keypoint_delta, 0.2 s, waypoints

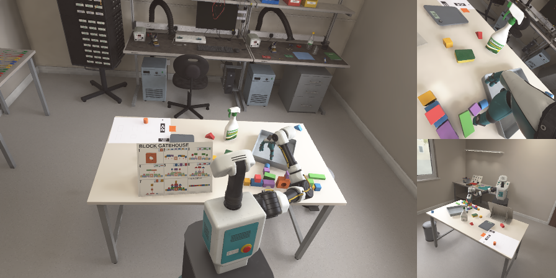R 463 1093 1229, -3 98 -19, -40 16 90, 86, tips 15 -4 125, 24 97 126, 6 97 125, -10 40 66, -21 39 59. Base. Camera 1256, 6 63 77, 100 -10 0

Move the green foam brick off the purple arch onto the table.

R506502496499502506490497492t500500500i500500500m500500500l500500500 B500500500
